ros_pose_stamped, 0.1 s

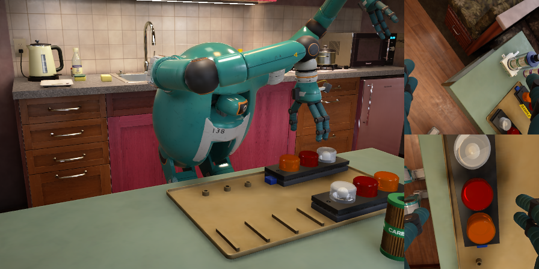R 490 36 136, 2 11 -99, 100 -8 2, 103, tips 0 -60 145, 12 59 147, -12 59 147. L 397 495 431, 60 19 -78, 65 -68 34, 126, tips 0 75 145, 12 -74 147, -12 -74 147. Base. Camera 1233 -755 418, -83 49 -27, 50 86 1
right_pose: {position: {x: 0.4904, y: 0.0360, z: 0.1356}, orientation: {x: -0.733, y: -0.678, z: -0.045, w: 0.031}}
right_gripper: {position: 0.1025}
right_thumb: {thumb_x: 0.0000, thumb_y: -0.0603, thumb_z: 0.1454}
right_index: {index_x: 0.0115, index_y: 0.0593, index_z: 0.1469}
right_middle: {middle_x: -0.0115, middle_y: 0.0592, middle_z: 0.1468}
left_pose: {position: {x: 0.3972, y: 0.4953, z: 0.4305}, orientation: {x: 0.854, y: 0.399, z: 0.331, w: 0.044}}
left_gripper: {position: 0.1261}
left_thumb: {thumb_x: 0.0000, thumb_y: 0.0751, thumb_z: 0.1454}
left_index: {index_x: 0.0115, index_y: -0.0741, index_z: 0.1465}
left_middle: {middle_x: -0.0115, middle_y: -0.0741, middle_z: 0.1465}
base: {forward: 0.0000, left: 0.0000, turn_left: 0.000}

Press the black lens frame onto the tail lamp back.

right_pose: {position: {x: 0.4772, y: 0.0258, z: 0.1658}, orientation: {x: -0.756, y: -0.645, z: -0.092, w: 0.071}}
right_gripper: {position: 0.1200}
right_thumb: {thumb_x: 0.0000, thumb_y: -0.0693, thumb_z: 0.1453}
right_index: {index_x: 0.0115, index_y: 0.0679, index_z: 0.1469}
right_middle: {middle_x: -0.0115, middle_y: 0.0678, middle_z: 0.1467}
left_pose: {position: {x: 0.3971, y: 0.4950, z: 0.4307}, orientation: {x: 0.854, y: 0.399, z: 0.331, w: 0.043}}
base: {forward: -0.0001, left: -0.0001, turn_left: 0.000}
